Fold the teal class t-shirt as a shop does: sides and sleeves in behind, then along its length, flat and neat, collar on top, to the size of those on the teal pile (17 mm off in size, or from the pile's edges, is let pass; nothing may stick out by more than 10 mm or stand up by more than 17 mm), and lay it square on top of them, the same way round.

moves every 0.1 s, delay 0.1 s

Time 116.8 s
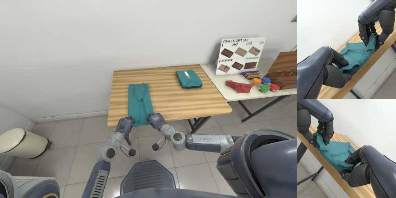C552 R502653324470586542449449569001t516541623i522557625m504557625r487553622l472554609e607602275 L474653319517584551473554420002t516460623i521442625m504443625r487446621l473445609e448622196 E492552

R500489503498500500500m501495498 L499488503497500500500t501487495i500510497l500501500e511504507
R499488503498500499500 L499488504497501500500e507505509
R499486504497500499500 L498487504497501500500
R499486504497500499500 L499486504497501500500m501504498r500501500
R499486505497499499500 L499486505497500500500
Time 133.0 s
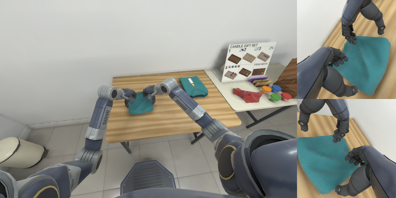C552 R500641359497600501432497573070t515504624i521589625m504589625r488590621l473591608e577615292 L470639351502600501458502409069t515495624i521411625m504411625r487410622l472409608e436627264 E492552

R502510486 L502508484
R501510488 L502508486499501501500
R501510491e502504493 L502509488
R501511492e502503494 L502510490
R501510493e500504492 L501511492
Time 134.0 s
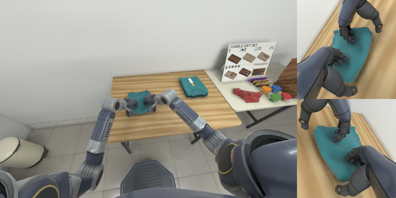C552 R502651349499600501431499572070t515504624i521589625m504589625r488590621l473591608e578621281 L472650341500600500456500410069t515495624i521411625m504411625r487410622l472409608e439631252 E492552

R500501494e499501497 L499504499
Re499500499 L500502499
hold
hold
L500500499
hold
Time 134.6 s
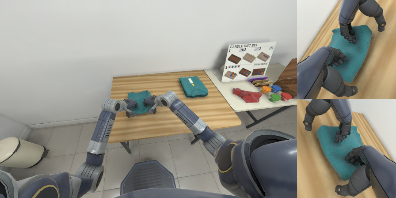C552 R502652347499600501431499572070t515504624i521589625m504589625r488590621l473591608e577622279 L472652341500600500456500410069t515495624i521411625m504411625r487410622l472409608e439631251 E492552

R501499498
R501499496499500499500
R501499496 L500500498
R501499496
R501500496 L500499498
R501499496 L500499497
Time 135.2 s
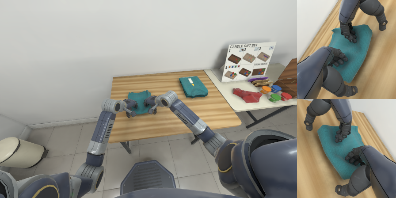C552 R503652346500600500431500572070t515504624i521589625m504589625r488590621l473591608e578622279 L472652341500600500456500410069t515495624i521411625m504411625r487410622l472409608e440631250 E492552

R501499496
R501499496
R501500496 L500499498
hold
hold
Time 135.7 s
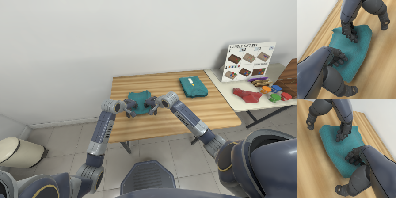C552 R503652345500600500431500572070t515504624i521589625m504589625r488590621l473591608e578623277 L472652340500600500456500410069t515495624i521411625m504411625r487410622l472409608e440632250 E492552

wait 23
Rm500500501
L500500499
R499501498 L500501499
R499502498 L499502499
R499502499 L499503499
R500502499m500499499 L500503499
R500502499
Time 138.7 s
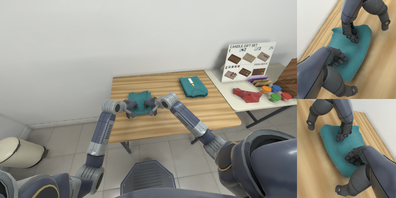C552 R503653344500600500431500572070t515504624i521590625m504590626r488590621l473591608e577624276 L471653340500600500456500410069t515495624i521411625m504411625r487410622l472409608e440632249 E492552

hold
Lm501499500
Rm501500500
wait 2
R500501499 L499501499
R500502499
R500503499 L500501499i499500500
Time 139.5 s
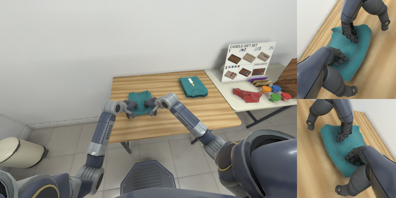C552 R503653344500600500431500572070t515504624i521590625m504589625r488590621l473591608e577624276 L472653340500600500456500410070t515495624i521411625m504410625r487410622l472409608e440632249 E492552

Ri499499500
L500501499m500500501
Rm500500501
L500502500
L500502499500500500500
R500502499m500500501 L500501499i501501501m499500500
